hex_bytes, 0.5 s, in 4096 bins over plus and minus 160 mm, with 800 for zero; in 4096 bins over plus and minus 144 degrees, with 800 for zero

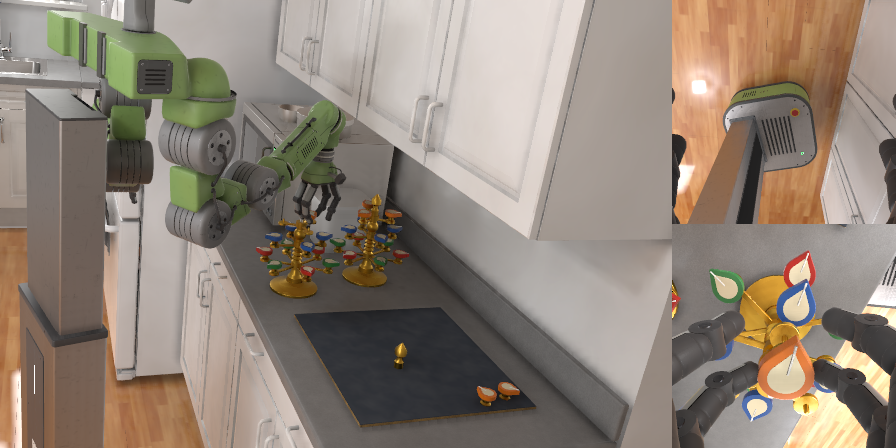R 30 654 1823, 0 100 0, -75 0 -67, 46, tips 18 -31 147, 18 31 147, -18 25 147, -18 -23 145. L -568 766 2068, 0 100 0, 92 0 39, 126, tips 18 74 147, 18 -74 147, -18 -74 147, -18 74 147. Base. Camera 893, 4 35 94, 99 -13 0

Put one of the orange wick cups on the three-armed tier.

8317DE9047F07FB7FFA30800800800800800800800800800800800800800800800800800800000800800800800800800800800800800800800800800800
